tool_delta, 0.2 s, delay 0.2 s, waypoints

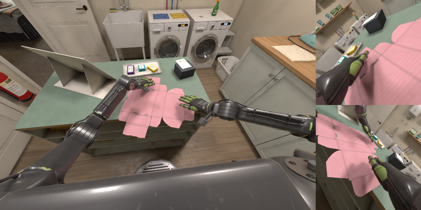R 189 528 313, -7 99 10, -52 -12 84, 30, tips 55 104 75, 27 143 97, 5 153 102, -18 145 97, -40 123 85. L -88 552 498, 5 99 9, -44 11 -89, 28, tips 56 -104 75, 27 -140 101, 5 -154 102, -18 -145 97, -40 -123 85. Base. Head -6 55. Camera 1403, 0 82 57, 100 0 0

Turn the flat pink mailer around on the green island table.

R494456523500500502499t500500500i500500500m500499501r500501500l501501500 L499501504500500500501t499500501i501498496m500501500r500501500l500501500 B500500500 E503498
